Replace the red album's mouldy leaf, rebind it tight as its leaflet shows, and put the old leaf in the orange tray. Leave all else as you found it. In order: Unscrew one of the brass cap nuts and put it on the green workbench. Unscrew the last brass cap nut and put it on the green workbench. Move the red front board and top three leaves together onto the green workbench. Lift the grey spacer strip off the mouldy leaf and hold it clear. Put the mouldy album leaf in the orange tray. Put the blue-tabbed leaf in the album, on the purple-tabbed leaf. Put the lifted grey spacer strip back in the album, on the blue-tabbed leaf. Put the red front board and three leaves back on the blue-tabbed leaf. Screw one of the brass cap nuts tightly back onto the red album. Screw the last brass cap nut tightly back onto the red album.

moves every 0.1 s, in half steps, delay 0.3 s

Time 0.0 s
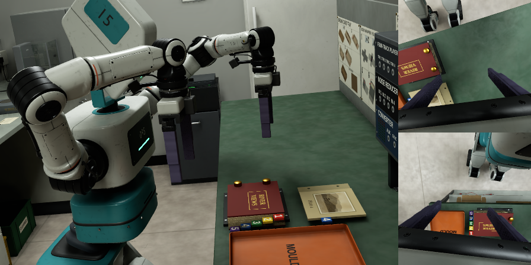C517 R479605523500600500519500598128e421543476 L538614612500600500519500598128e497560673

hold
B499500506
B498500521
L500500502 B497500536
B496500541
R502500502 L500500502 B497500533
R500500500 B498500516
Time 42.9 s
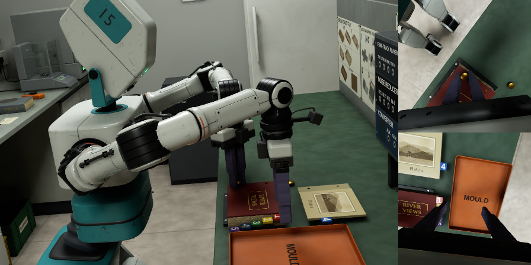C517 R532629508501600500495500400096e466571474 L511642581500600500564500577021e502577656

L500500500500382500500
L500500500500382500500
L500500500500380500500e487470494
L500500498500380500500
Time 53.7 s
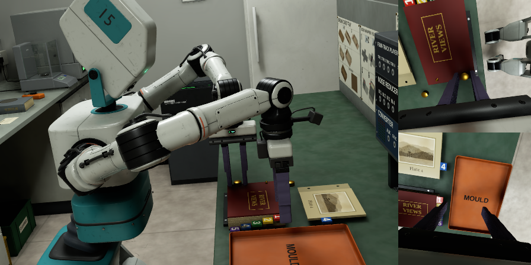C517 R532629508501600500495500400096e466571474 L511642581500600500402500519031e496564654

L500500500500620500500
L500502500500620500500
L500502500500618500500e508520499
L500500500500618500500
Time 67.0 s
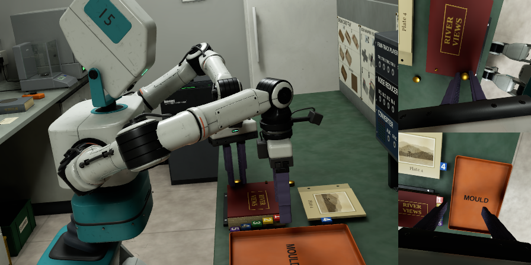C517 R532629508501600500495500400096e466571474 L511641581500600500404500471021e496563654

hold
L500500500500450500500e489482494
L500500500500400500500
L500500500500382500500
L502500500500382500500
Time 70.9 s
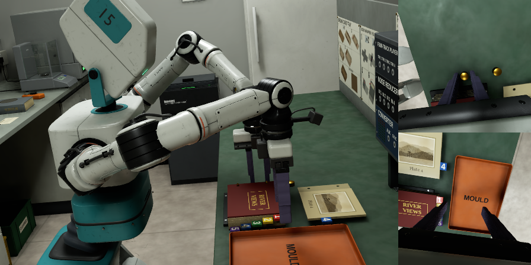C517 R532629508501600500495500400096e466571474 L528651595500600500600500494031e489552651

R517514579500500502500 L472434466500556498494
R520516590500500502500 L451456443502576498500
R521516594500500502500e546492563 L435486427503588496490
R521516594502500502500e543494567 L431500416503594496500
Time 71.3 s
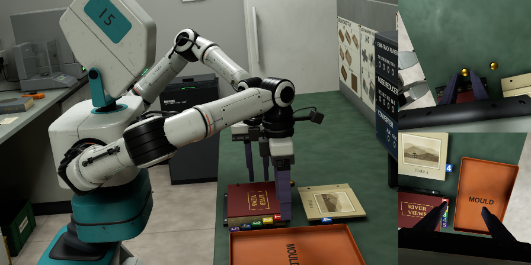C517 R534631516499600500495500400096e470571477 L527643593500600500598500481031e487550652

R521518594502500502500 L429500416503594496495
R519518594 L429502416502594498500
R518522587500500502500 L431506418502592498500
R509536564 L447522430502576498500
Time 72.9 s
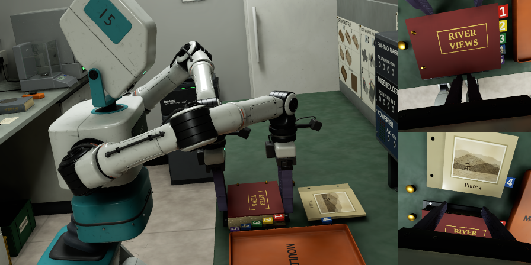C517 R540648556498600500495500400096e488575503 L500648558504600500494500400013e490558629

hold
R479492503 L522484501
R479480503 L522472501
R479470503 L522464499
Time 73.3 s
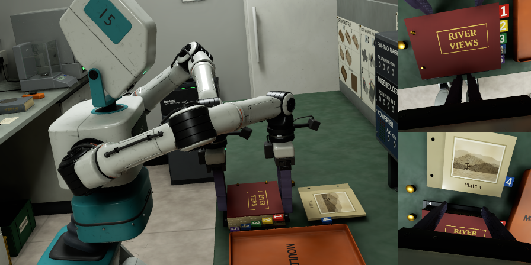C517 R540648556499600500494500400096e488574503 L499648558502600500494500400013e490559629

R481468503 L524462499
R481470503 L524464499
R479476505 L522468501
R479486505 L522478501
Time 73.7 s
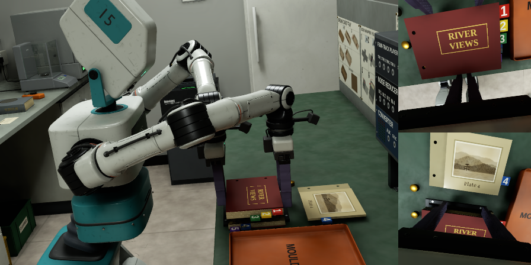C517 R540643556499600500494500400096e487573503 L499643558502600500494501400013e489557630

hold
hold
R481502503
R481502505501500508500 L524494503
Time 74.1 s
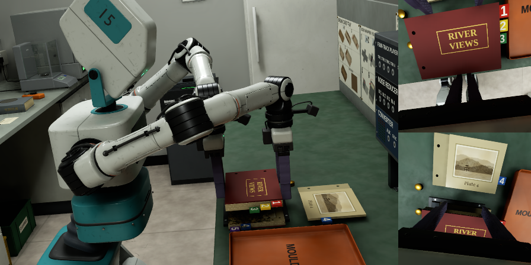C517 R540638556499600500494500400096e487570503 L499638558502600500494501400013e488555631

R483502510501506508500 L526494516497506492500
R481502518501516508500 L528494534497516492500e501486538
R481502532501528508500 L530494563497528492500
R480500544503538508500 L533492585497538492500
R476502555503548508500e507490537 L536492602497546492500
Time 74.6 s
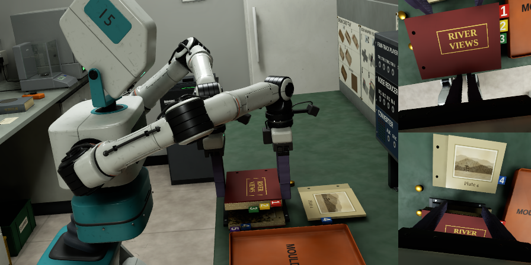C517 R540638556499600500490500400096e487570504 L499638560502600500490500401013e489555632

R473500561503554508500e504486541 L542494609497552492500
R471498567503554508500 L544494609497554492500
R468498570503554508500 L546492607497556494500
R465500576505556507500 L546492603495556493500
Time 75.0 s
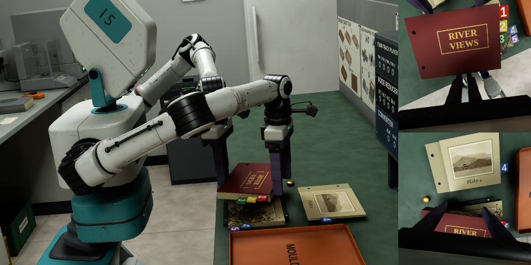C517 R540638565499600501454500411096e488568511 L503638584502600499455500411013e491556658

R463498580505556507500 L547494599495554493500e474532603
R460496585505554507500 L547494595495554493500e469532591
R461496590507554505500 L550494592495556493500e469538580
R461498596508556503500 L551496588495556493500e468540570
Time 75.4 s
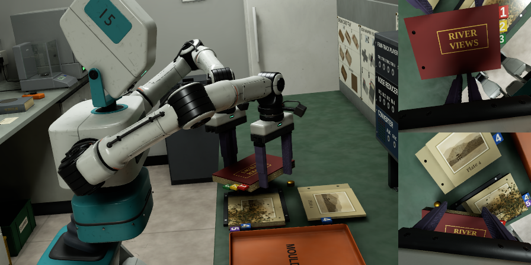C517 R537638576500600501425500434097e488566517 L509638606501600497426499433013e489562677

R460500597508554503500 L547498581495554493500e470536558
R465514590510546503500 L542514564493548495500e476532545
R473532577510536503500 L534530545492538497500e485534532
R482546556510522503500 L520544517494522497500e495530520
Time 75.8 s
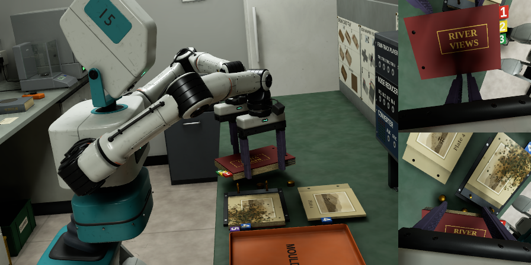C517 R531639590500600500405500470097e487562527 L518638629500600497405499469013e483570695

R489548535 L509548493
R492538525 L503536480
R495524522 L500522482
R498510518 L502510488
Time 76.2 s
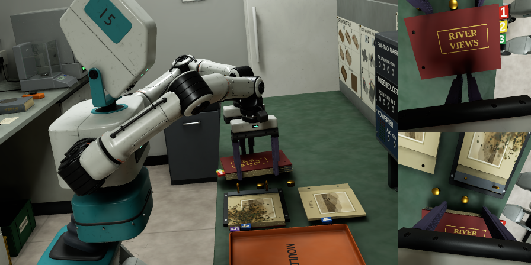C517 R527648600500600500400500492097e488564537 L524648640499600497400499492013e480578703

R499502508 L501502494
R500500500 L500500502
R501500494 L499500508
hold
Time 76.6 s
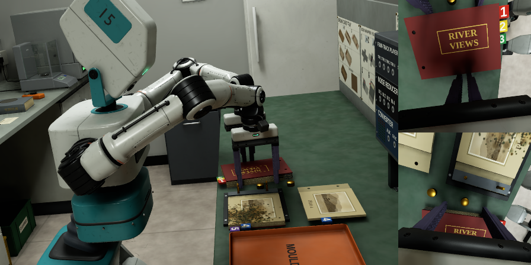C517 R527652600500600502400500492097e489566537 L524652641499600497400499492013e480580703

hold
L500500500
hold
R500498500
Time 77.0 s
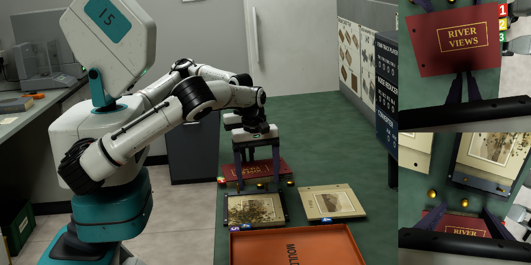C517 R527652599500600504400500492096e489566534 L524652642500600495400500492013e478581705

R500484498
R501464496500500500497 L500498500
R498440488 L500482500
R494430473500502500500 L500464498500498500503
R486452442498504500500 L500442486500490500500
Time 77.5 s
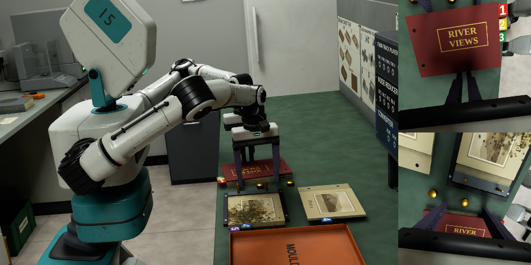C517 R527649599499600504400500492096e489565534 L524652642500600494400500492013e478581705

R479482414498504502479 L499432465500478500505
R479496400498506502500 L499454435502458502500e527456453
R478500398498506502490 L496482411503442505503e540454433
R477502400498506502500 L496498400503434505500
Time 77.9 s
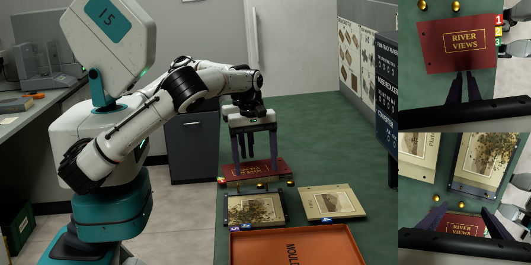C517 R525638590500600504400500494083e485559527 L524642640501600494401500486015e478578704

R477500400498506502490 L496500398502432502500
R477500400496506499500 L498500399502430502500
R477500400496506499490 L496500398502430502506
R479500402496506501500e453500431 L496500398502432500500e521470404
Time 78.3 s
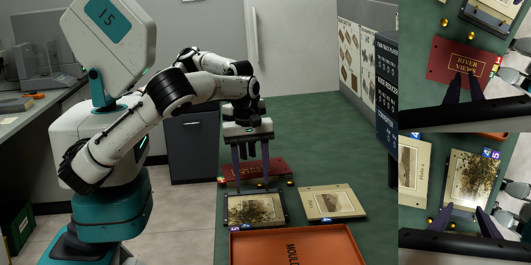C517 R520638568500600503400500498055e479555507 L523638620500600497416498445021e486569691

R477502402496504501492e452504435 L498500401502432500500e516470401
R479512406496504501500e454512435 L498502401502432500500
R481522417498504502500e461518444 L497510407502436500500
R489532446498504502500e479520463 L497532435500456500500
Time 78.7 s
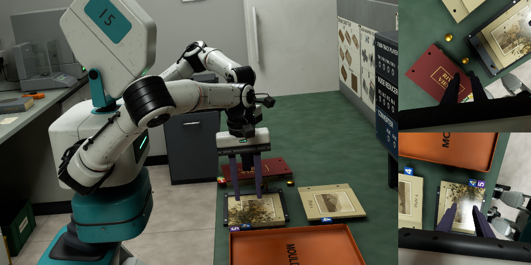C517 R515638546500600501400500503036e469555490 L522638598500600499454499411027e492563670

R495532477e499522480 L498550467498476498503
R499522494 L501548490
L501532496498498500473
L498516500
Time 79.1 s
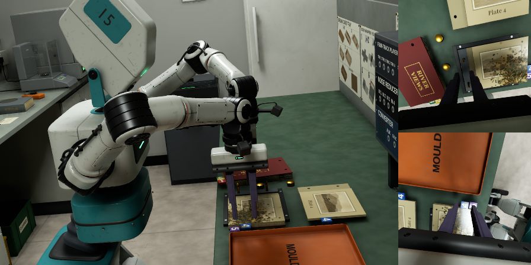C517 R512643531500600500400500505036e461559478 L521643581500600501493501400027e495561651

hold
hold
hold
hold
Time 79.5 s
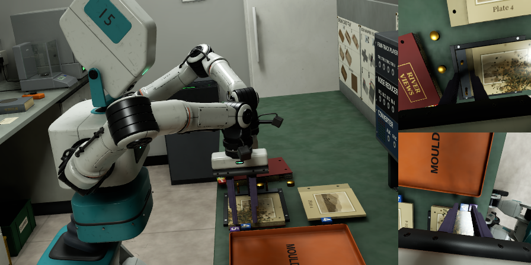C517 R512645531500600500400500505036e462561477 L521649580500600500495500400024e496563649

L500498500
L500490500
L500478500
L502470500
L500466500
L500468500
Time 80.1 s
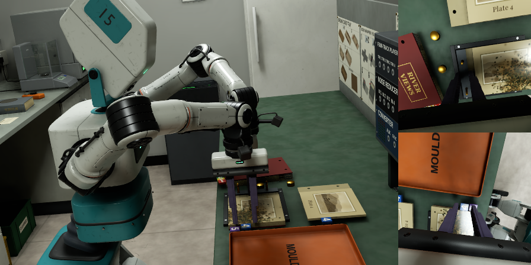C517 R512645531500600500400500505036e462561477 L521647580500600500495500400023e496562650

L500474500
L500486500
hold
hold
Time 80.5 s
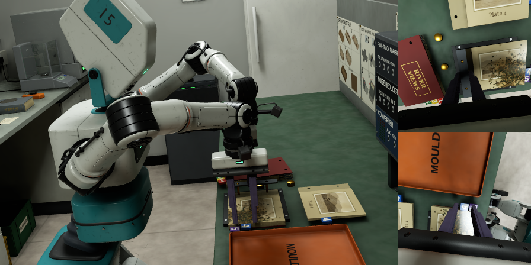C517 R512645531500600500400500505036e462561477 L521641580500600500495500400023e495561650

hold
R500508500 L500500516
R500518500 L501500536
R500522500 L504500559
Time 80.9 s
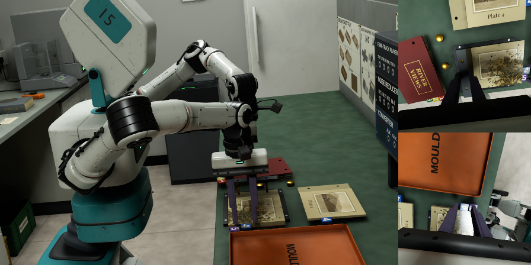C517 R512645531500600500400500505036e462561477 L521639580500600500495500400023e494560650

R500520500 L504500573
L503500563
L502500545
R500500500 L501500522
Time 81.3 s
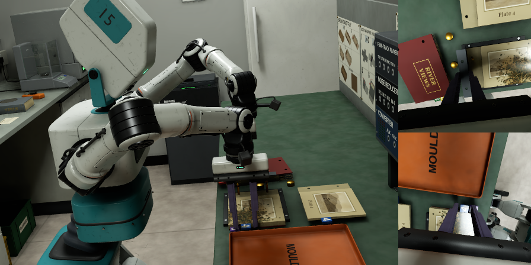C517 R512649531500600500400500505036e463562477 L521639590500600499495499400023e493560657

hold
L500500500502500500500
R500500500500500500465
hold
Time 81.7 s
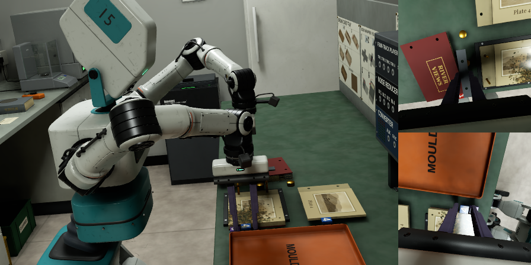C517 R512649531500600500400500505036e463562477 L522639598500600499495499400023e492560666

hold
hold
hold
hold
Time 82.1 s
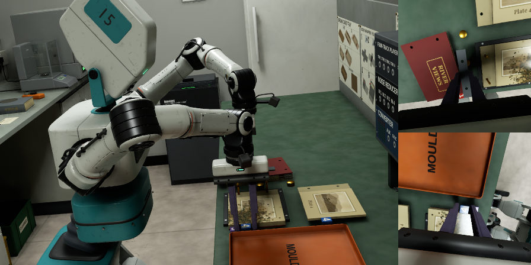C517 R512649531500600500400500505024e463562477 L522639598500600500495500400023e492560666

R500498500
R500488500
R500476500
R500466500
R500462500
R500464500
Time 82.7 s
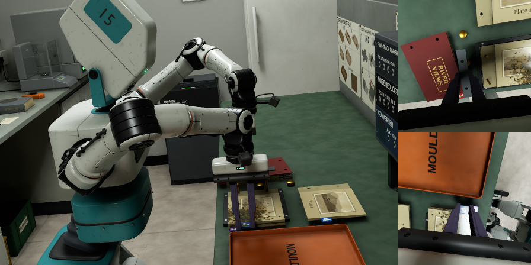C517 R512648531500600499400500505023e463562477 L522639598500600500495500400023e492560666

R500472500
R500484500
hold
hold
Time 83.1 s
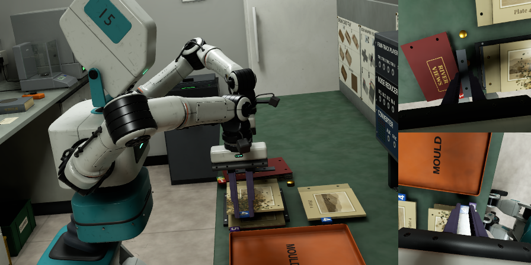C517 R512640530500600499400500505023e461560477 L522639598500600500495500400023e492560666

hold
R512500484500490500500
R529500466500478500500
R550500442502462500500
R567500424502448498500
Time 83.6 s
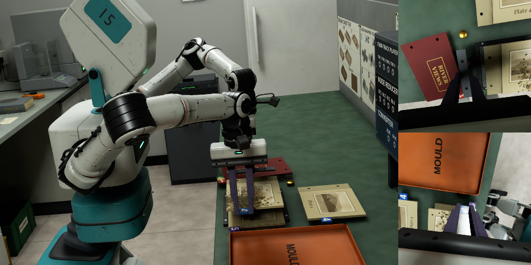C517 R512639530500600499400500505023e460559477 L522639598500600500495500400023e492560666

R576500420500438498500
R579500422498434498500
R581500428498434498500
R580500434501434496500e537516521
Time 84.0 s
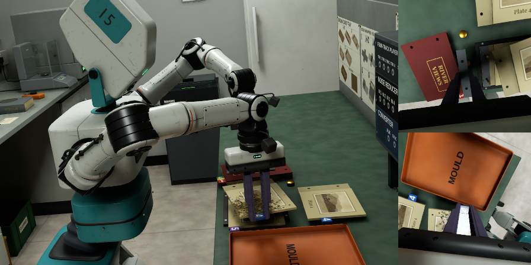C517 R522639519499600500402499478023e462565474 L522639598500600500495500400023e492560666

R576500444501434496500e539514528
R571498451499432496500e542520530
R566498459498432498500
R559500464498434498500
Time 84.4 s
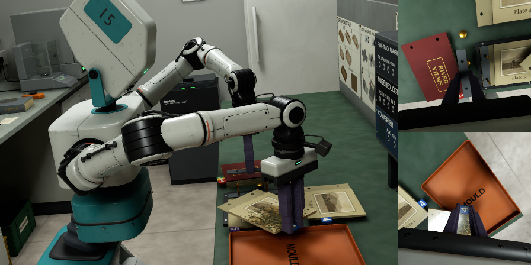C517 R539639503499600501425500434023e469570477 L522639598500600500495500400023e492560666

R550508473498438498500
R539514477498444498500
R524522487500464498500
R511526495500484498500
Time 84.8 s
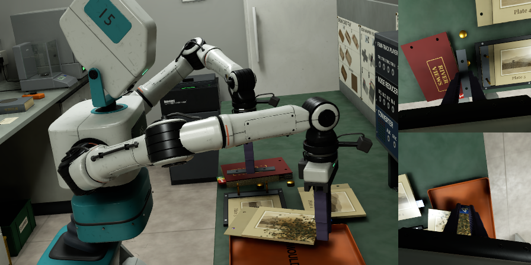C517 R553639493500600500466500406023e478575484 L522639598500600500495500400023e492560666

R504516499
hold
hold
R498516502500500502500
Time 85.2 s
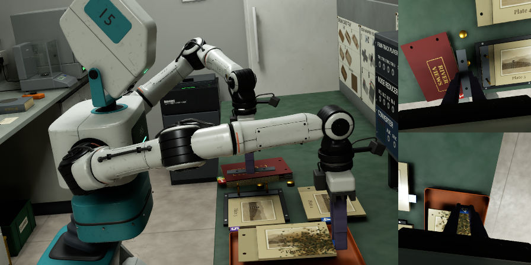C517 R558644490501600500494500400023e483580488 L522639598500600500495500400023e492560666

R498530502
R500532500
R500524500500500500511
R500514500
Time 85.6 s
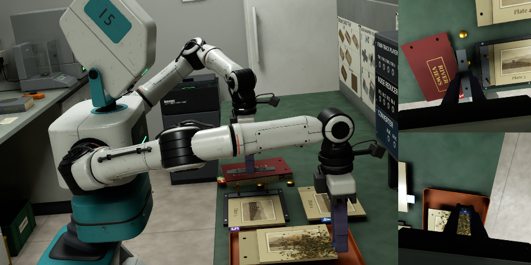C517 R558645490501600500494500400023e483581488 L522639598500600500495500400023e492560666

hold
hold
hold
hold
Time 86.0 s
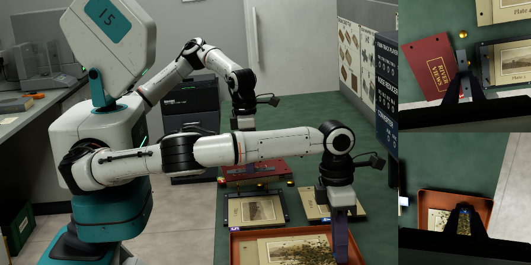C517 R558651490500600500494500400023e483583487 L522639598500600500495500400023e492560666

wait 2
R500482500
R499466504500506500500
R502460529500534500500
R502468557500564500500
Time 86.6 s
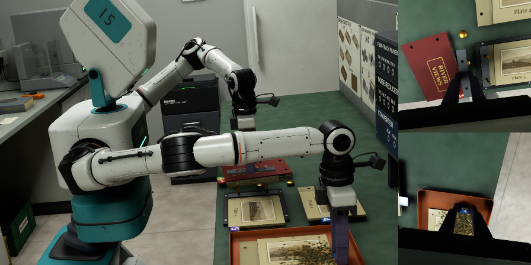C517 R558651490500600500494500400034e483583487 L522639598500600500495500400023e492560666

R504482575500586500500
R503496583500598500500e512480532
R504500587500602500500e513480538
R504500587500602500500e514484542
